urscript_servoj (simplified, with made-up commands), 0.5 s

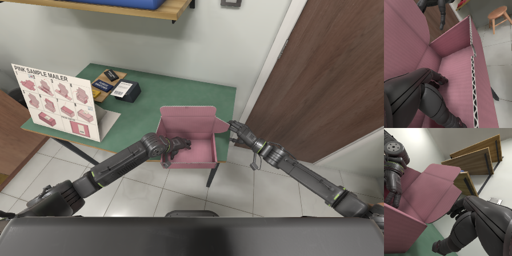R joints 4 52 -40 97 6 27 35, 464 -160 886, 53 60 -59, 39 44 81, 60, tips 13 3 104, 17 75 105, 4 75 105, -10 76 102, -23 77 91. L joints 19 34 -54 105 36 -51 -2, 414 52 792, 2 -1 -100, -59 81 -2, 81, tips 12 10 103, 18 -87 105, 4 -91 103, -11 -90 102, -24 -88 86. Torso joints 781. Base. Head 0 56. Camera 121 -2 1439, 56 0 -83, 0 -100 0
right: servoj([0.0764, 0.9018, -0.6988, 1.6997, 0.1025, 0.4713, 0.6130])
right: rq_move(67)
right: set_thumb([0.013, 0.003, 0.104])
right: set_index([0.017, 0.075, 0.105])
right: set_middle([0.004, 0.075, 0.105])
right: set_ring([-0.010, 0.076, 0.102])
right: set_little([-0.023, 0.077, 0.091])
left: servoj([0.3368, 0.5896, -0.9371, 1.8382, 0.6338, -0.8937, -0.0382])
left: rq_move(0)
left: set_thumb([0.012, 0.010, 0.103])
left: set_index([0.018, -0.087, 0.105])
left: set_middle([0.004, -0.091, 0.103])
left: set_ring([-0.011, -0.090, 0.102])
left: set_little([-0.024, -0.088, 0.086])
set_torso([0.781])
set_base([0.000, 0.000, 0.0000])
set_head([0.0013, 0.9803])

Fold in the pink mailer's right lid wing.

right: servoj([-0.3083, 0.5956, -0.3676, 2.1607, 0.0829, -0.2194, 0.3172])
right: rq_move(66)
right: set_index([0.018, 0.076, 0.106])
right: set_ring([-0.011, 0.076, 0.102])
right: set_little([-0.024, 0.077, 0.091])
left: servoj([0.3315, 0.5859, -0.9430, 1.8100, 0.6349, -0.8828, -0.0458])
left: set_thumb([0.012, 0.009, 0.104])
left: set_index([0.018, -0.088, 0.105])
left: set_middle([0.003, -0.089, 0.105])
left: set_little([-0.024, -0.087, 0.085])
set_base([0.000, 0.000, 0.0003])
